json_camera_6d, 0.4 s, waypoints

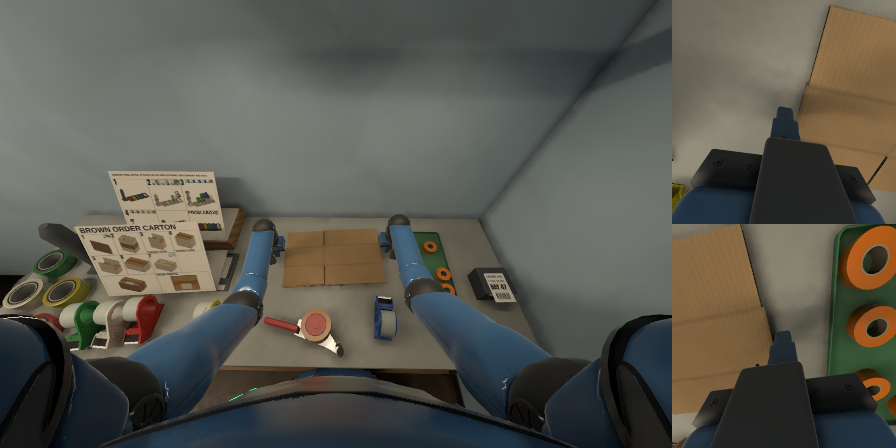R 227 112 1006, -1 50 87, 100 -4 3, 0. L -259 130 993, -1 50 87, 100 -3 3, 0. Base. Head 0 52. Camera 904, 0 -61 -79
{"right": {"position": [0.227, 0.112, 1.006], "rotation": [-0.047, -0.866, 0.498, 0.999, -0.038, 0.028], "gripper": 0.000}, "left": {"position": [-0.259, 0.130, 0.993], "rotation": [-0.047, -0.866, 0.498, 0.999, -0.035, 0.034], "gripper": 0.000}, "base": [0.000, 0.000, 0.000], "head": [0.000, 0.909]}

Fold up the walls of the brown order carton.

{"right": {"position": [0.227, 0.111, 1.007], "rotation": [-0.047, -0.866, 0.498, 0.999, -0.038, 0.028], "gripper": 0.000}, "left": {"position": [-0.259, 0.129, 0.994], "rotation": [-0.048, -0.866, 0.498, 0.999, -0.035, 0.034], "gripper": 0.000}, "base": [0.000, 0.000, 0.001], "head": [-0.007, 0.908]}
